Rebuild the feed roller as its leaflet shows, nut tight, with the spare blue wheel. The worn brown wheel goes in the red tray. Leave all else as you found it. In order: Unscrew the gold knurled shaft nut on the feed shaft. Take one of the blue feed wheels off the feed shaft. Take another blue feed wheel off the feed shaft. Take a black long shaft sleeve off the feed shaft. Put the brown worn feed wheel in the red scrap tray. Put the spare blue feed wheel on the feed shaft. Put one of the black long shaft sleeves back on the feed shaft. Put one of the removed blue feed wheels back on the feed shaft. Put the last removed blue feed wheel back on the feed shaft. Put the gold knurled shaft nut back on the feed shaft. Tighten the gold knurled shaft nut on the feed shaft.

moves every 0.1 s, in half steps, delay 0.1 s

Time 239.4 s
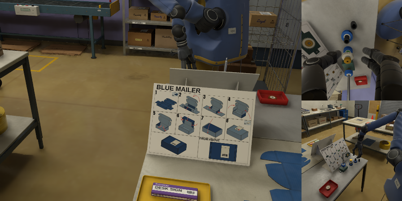C528 R562665644531595491541495591059t500458677i515540678m485540678e479541738

R450544529501512503500
R468532520501508503500
R487516509
hold
hold
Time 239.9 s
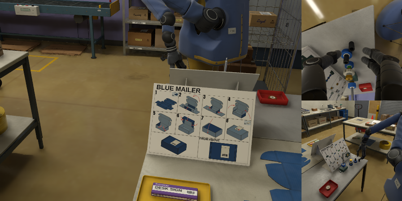C528 R550675651529595489550495587059t500458677i515540678m485540678e478542748

R503498499500500500500
R503502499t500504500i500496500m500496500
R504520497t500512500i500488500m500488500
R506538496t500512500
R504546496t500512500i500488500m500488500
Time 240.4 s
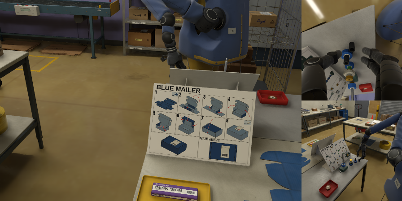C528 R550677651529595489550495587052t500462677i515537678m485537678e478543746

R502540496t500512500i500489500m500489500
R502524501t500512500i500489500m500489500
Rt500512500i500488500m500488500
R503498504t500502500i500499500m500499500
Rt500505498i500496499m500497499
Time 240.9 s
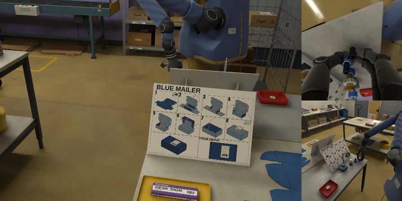C528 R551685650529595489550495587015t500481677i515519678m485519678e476546741

Rt500507497i500495498m500495498
Rt500510496i500492497m500493497
Rt500508497m500494498
Rm500494498
Ri500493498
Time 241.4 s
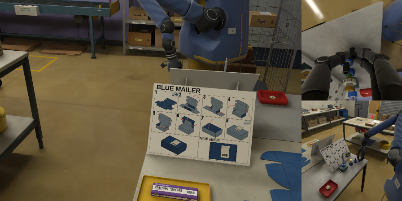C528 R551685650529595489550495587010t500484676i515518677m485516677e476546741

R502494501
R503480499m500495499
R505460498
R519434494
R531414487
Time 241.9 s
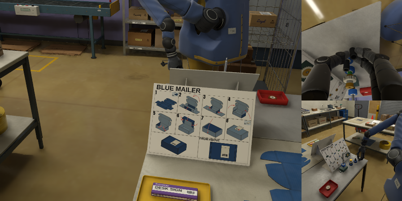C528 R551682650529595489550495587010t500484676i515518678m485516677e477545742

R543404481
R549404478
R553404475
R555406474
R558408473
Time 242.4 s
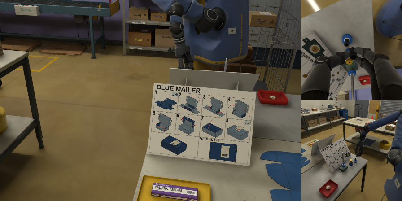C528 R561658645529595488550496586010t500484676i515518678m485516677e481537743

R561410472
R564412470
R568414467
R575420466
R579428463
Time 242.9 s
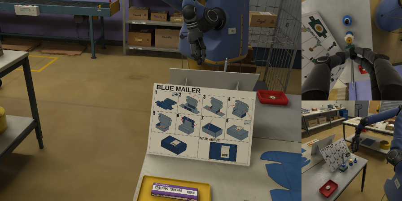C528 R576635637529595488550496587010t500484676i515518678m485516677e486531734

R582436461
R588444459
R590456458
R588468459
R569488470
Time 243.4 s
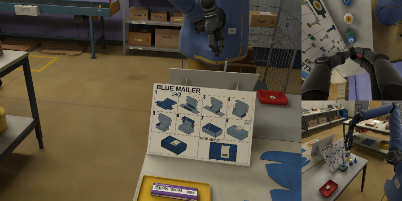C528 R597620626528595489550495586010t500484676i515518678m485516677e495524716

R543504481
R519506494
hold
hold
R504498502505500503500
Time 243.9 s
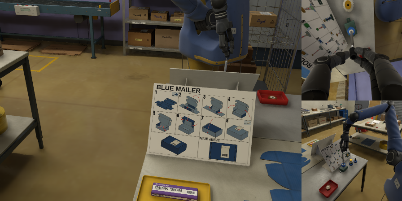C528 R607620621529595489550495586010t500484676i515518678m485516677e501522706

R504500500512500508500
R505504498512500508500
R504510502508500506500
R500520504
R498532504502500501500
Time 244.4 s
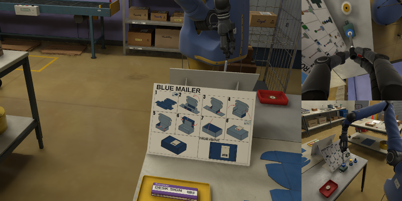C528 R608621621524597496550491586010t500484676i515518678m485516677e507518701

R499550502
R501566503498500499500e487532471
R500578504493500496500e470548479
R499586506488500492500i500492497m500494498e455568482
R499592506488500492500e454576479
